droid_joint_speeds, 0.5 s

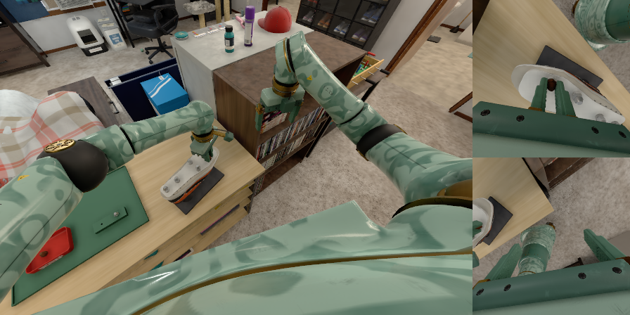R joints 46 38 -33 105 164 164 147, 441 -269 313, 0 0 -100, 0 -100 0, 110. L joints 71 -3 -95 57 102 -91 -41, 474 -33 172, 0 0 -100, -76 65 0, 15. Torso joints 507. Base. Camera 91 -22 712, 53 -17 -83, -31 -95 0

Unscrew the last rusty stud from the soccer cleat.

[0.01, 0.00, 0.00, 0.00, 0.00, 0.01, 0.00, 0.00, 0.09, 0.00, -0.15, 0.02, 0.11, 0.12, 2.07, 1.00, -0.002, 0.000, 0.000, 0.000]
